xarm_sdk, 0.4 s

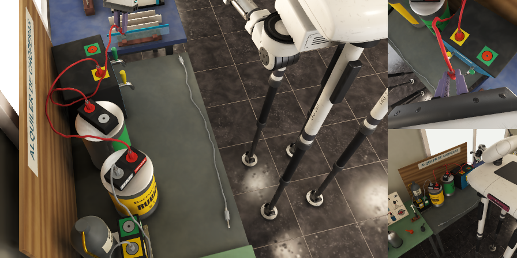R 713 -313 346, 19 36 -91, 84 -54 -4, 15. Base. Camera 708 740 1305, -13 -51 -85, -97 24 0
arm.set_servo_cartesian([713.0, -312.7, 345.5, -177.7, -23.8, 56.7])
arm.set_gripper_position(120)
base.move(0.0, 0.0, 0.0)

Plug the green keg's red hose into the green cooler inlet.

arm.set_servo_cartesian([802.8, -346.6, 357.8, -180.2, -42.5, 50.5])
arm.set_gripper_position(0)
